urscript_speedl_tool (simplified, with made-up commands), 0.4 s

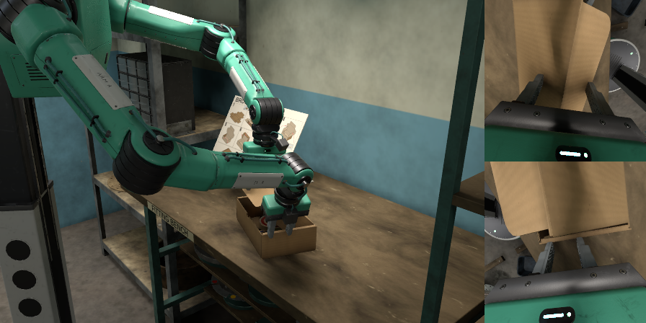R 89 584 1053, -11 93 35, 96 0 28, 40. L 50 506 1183, -5 100 -1, -96 -5 -27, 75. Base. Camera 669, -1 35 94, 100 1 0

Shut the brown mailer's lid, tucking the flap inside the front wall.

right: speedl(in_tool([-0.001, 0.000, 0.003, 0.00, 0.00, 0.00]), a=5)
right: rq_move(163)
left: speedl(in_tool([-0.001, -0.023, 0.040, 0.14, -0.01, 0.01]), a=5)
left: rq_move(81)
set_base([0.000, 0.000, 0.000])
